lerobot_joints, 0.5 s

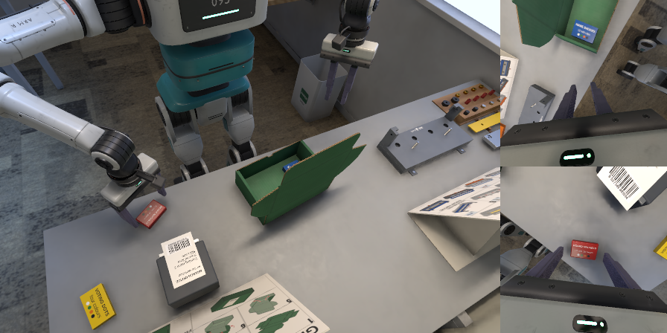R joints 103 70 -124 114 -95 68 14, 384 -348 55, 0 0 -100, 50 -87 0, 100. L joints 123 63 -115 128 -83 82 5, 382 257 212, 14 1 -99, -84 -53 -13, 35. Torso joints 385. Base. Camera 777 -290 749, -46 31 -83, 49 87 6
{"right_j1.pos": 103.3, "right_j2.pos": 69.9, "right_j3.pos": -124.4, "right_j4.pos": 114.4, "right_j5.pos": -95.0, "right_j6.pos": 68.3, "right_j7.pos": 14.0, "right_grip.pos": 78, "left_j1.pos": 123.4, "left_j2.pos": 62.8, "left_j3.pos": -115.4, "left_j4.pos": 128.5, "left_j5.pos": -82.9, "left_j6.pos": 81.5, "left_j7.pos": 4.6, "left_grip.pos": 28, "t1.pos": 385.2, "forward.pos": 0.0, "left.pos": 0.0, "turn_left.pos": 0.0}

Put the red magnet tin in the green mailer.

{"right_j1.pos": 97.5, "right_j2.pos": 67.8, "right_j3.pos": -125.6, "right_j4.pos": 112.0, "right_j5.pos": -98.9, "right_j6.pos": 62.2, "right_j7.pos": 15.8, "right_grip.pos": 47, "left_j1.pos": 123.4, "left_j2.pos": 62.9, "left_j3.pos": -115.4, "left_j4.pos": 128.5, "left_j5.pos": -82.9, "left_j6.pos": 81.5, "left_j7.pos": 4.6, "left_grip.pos": 28, "t1.pos": 385.3, "forward.pos": 0.1, "left.pos": 0.0, "turn_left.pos": 0.0}
